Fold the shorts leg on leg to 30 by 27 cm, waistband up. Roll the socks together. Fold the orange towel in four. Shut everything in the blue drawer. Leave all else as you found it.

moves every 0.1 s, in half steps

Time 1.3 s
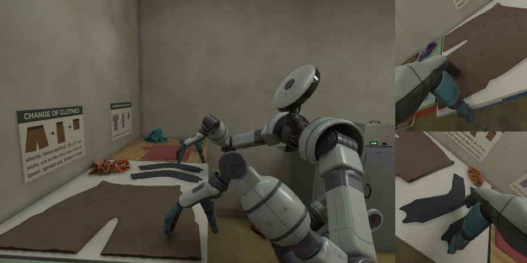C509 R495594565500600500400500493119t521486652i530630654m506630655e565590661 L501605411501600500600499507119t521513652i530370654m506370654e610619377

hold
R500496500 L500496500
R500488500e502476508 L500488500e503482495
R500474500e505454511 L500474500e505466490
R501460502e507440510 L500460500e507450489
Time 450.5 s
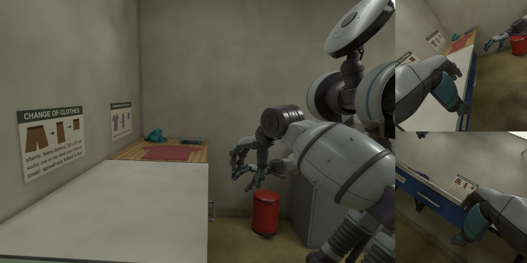C509 R569621547432571482431430482090t521503654i530613655m505614655e732576569 L546563429493598516541518410091t521498653i530387655m506387655e618558311

done
